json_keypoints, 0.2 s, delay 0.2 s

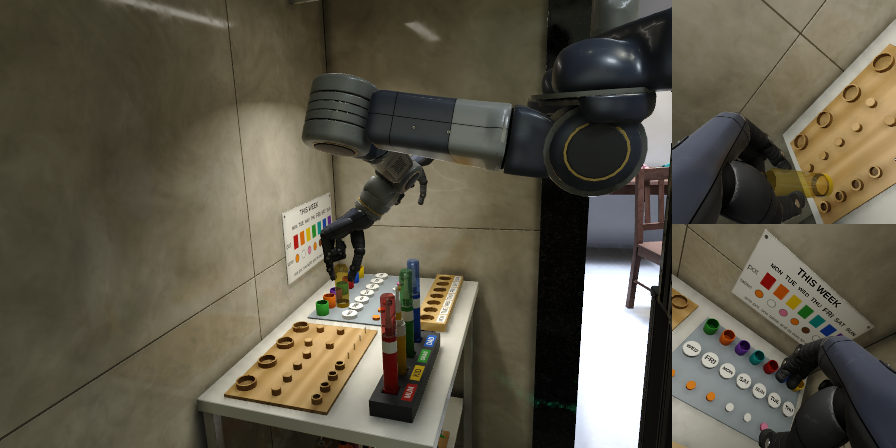R 441 -420 304, 0 0 -100, 100 -1 0, 50, tips 15 15 124, 23 79 125, 7 79 125, -10 40 66, -21 39 60. L 487 -1 231, 1 24 -97, -100 1 -1, 11, tips 16 -28 124, 15 -63 126, 6 -44 64, -10 -41 57, -22 -41 51. Base. Camera 154 843 545, 36 -90 -23, -93 -36 -6
{"right": {"points": [441.1, -420.2, 424.1, 406.1, -419.3, 304.1, 475.8, -420.2, 304.1], "thumb": [14.7, 14.6, 124.4], "index": [23.5, 79.4, 125.2], "middle": [6.6, 79.1, 125.4], "ring": [-10.0, 40.2, 66.0], "little": [-21.1, 38.9, 59.6]}, "left": {"points": [486.0, -29.9, 347.6, 471.8, -1.0, 230.9, 502.7, -1.3, 231.2], "thumb": [16.2, -27.6, 124.4], "index": [15.1, -63.1, 125.6], "middle": [6.4, -43.9, 63.6], "ring": [-9.8, -40.8, 57.0], "little": [-21.7, -41.1, 51.2]}, "base": [0.0, 0.0, 0.000]}

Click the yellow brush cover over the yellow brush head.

{"right": {"points": [441.2, -420.2, 424.2, 406.0, -419.2, 304.3, 475.9, -420.2, 304.1], "thumb": [14.8, 14.4, 124.4], "middle": [6.6, 79.2, 125.3], "ring": [-10.1, 40.3, 65.4], "little": [-21.7, 39.6, 58.8]}, "left": {"points": [401.3, -32.7, 407.4, 391.7, -3.5, 290.9, 411.7, -3.7, 291.0], "thumb": [17.1, -48.6, 117.4], "index": [19.3, -42.5, 118.6], "middle": [6.3, -44.9, 62.7], "ring": [-10.3, -42.6, 55.9], "little": [-21.4, -41.1, 51.0]}, "base": [0.1, 0.1, 0.000]}
